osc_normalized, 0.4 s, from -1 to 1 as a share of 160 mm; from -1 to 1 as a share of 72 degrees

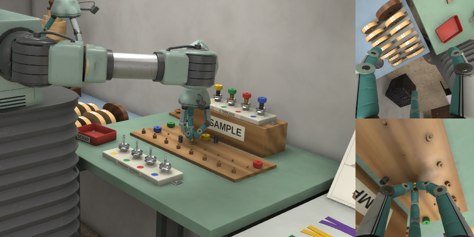R 569 -177 37, 0 0 -100, -50 87 0, 7, tips 0 -11 146, 10 5 146, -11 6 146. L 382 231 260, 0 0 -100, 0 -100 0, 142, tips 0 82 147, 71 -41 147, -71 -41 147. Base. Camera -494 -1268 559, 64 70 -30, 75 -66 4

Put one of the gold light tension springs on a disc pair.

[-0.211, -0.067, 0.286, 0.003, -0.001, 0.000, 1.00, 0.000, 0.000, 0.000, 0.000, 0.000, 0.000, 0.000, 0.000, 0.000, 0.000, 0.000, 0.000, 0.000, 0.000, 0.000, -1.00, 0.000, 0.000, 0.000, 0.000, 0.000, 0.000, 0.000, 0.000, 0.000, 0.000, 0.000, 0.000]
